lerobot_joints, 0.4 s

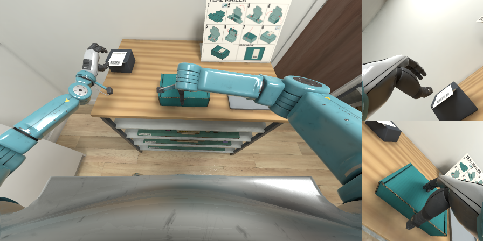R joints 72 15 -83 100 27 -88 83, 513 -7 81, 4 0 -100, 100 -2 4, 96, tips 15 -8 124, 21 106 124, 4 108 125. L joints 35 50 -43 86 -72 -25 128, 660 346 147, 86 -5 -50, -50 3 -86, 34, tips 15 -22 124, 21 -71 125, 4 -71 125. Torso joints 310. Base. Head 0 62. Camera 131 0 526, 47 0 -88, 0 -100 0
{"right_j1.pos": 72.0, "right_j2.pos": 15.2, "right_j3.pos": -83.4, "right_j4.pos": 99.6, "right_j5.pos": 26.9, "right_j6.pos": -88.4, "right_j7.pos": 82.6, "right_grip.pos": 100, "right_thumb_x.pos": 15.2, "right_thumb_y.pos": -8.5, "right_thumb_z.pos": 124.1, "right_index_x.pos": 21.1, "right_index_y.pos": 105.9, "right_index_z.pos": 123.8, "right_middle_x.pos": 4.4, "right_middle_y.pos": 107.9, "right_middle_z.pos": 125.0, "left_j1.pos": 34.8, "left_j2.pos": 49.7, "left_j3.pos": -42.6, "left_j4.pos": 86.2, "left_j5.pos": -72.5, "left_j6.pos": -25.0, "left_j7.pos": 128.1, "left_grip.pos": 36, "left_thumb_x.pos": 15.4, "left_thumb_y.pos": -22.0, "left_thumb_z.pos": 124.2, "left_index_x.pos": 21.4, "left_index_y.pos": -71.5, "left_index_z.pos": 125.1, "left_middle_x.pos": 4.0, "left_middle_y.pos": -71.2, "left_middle_z.pos": 125.3, "t1.pos": 310.1, "forward.pos": 0.0, "left.pos": 0.0, "turn_left.pos": 0.0, "pan.pos": -0.1, "tilt.pos": 62.0}

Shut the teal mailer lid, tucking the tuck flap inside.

{"right_j1.pos": 74.2, "right_j2.pos": 16.2, "right_j3.pos": -81.4, "right_j4.pos": 101.2, "right_j5.pos": 30.2, "right_j6.pos": -90.4, "right_j7.pos": 81.3, "right_grip.pos": 90, "right_thumb_x.pos": 15.1, "right_thumb_y.pos": -2.2, "right_thumb_z.pos": 124.1, "right_index_x.pos": 21.0, "right_index_y.pos": 96.5, "right_index_z.pos": 125.1, "right_middle_x.pos": 4.3, "right_middle_y.pos": 101.9, "right_middle_z.pos": 125.1, "left_j1.pos": 34.8, "left_j2.pos": 49.8, "left_j3.pos": -42.6, "left_j4.pos": 86.2, "left_j5.pos": -72.4, "left_j6.pos": -25.1, "left_j7.pos": 128.1, "left_grip.pos": 36, "left_thumb_x.pos": 15.3, "left_thumb_y.pos": -22.1, "left_thumb_z.pos": 124.2, "left_index_x.pos": 21.4, "left_index_y.pos": -71.4, "left_index_z.pos": 125.1, "left_middle_x.pos": 4.0, "left_middle_y.pos": -71.4, "left_middle_z.pos": 124.6, "t1.pos": 310.1, "forward.pos": 0.1, "left.pos": 0.1, "turn_left.pos": 0.0, "pan.pos": -0.1, "tilt.pos": 62.0}
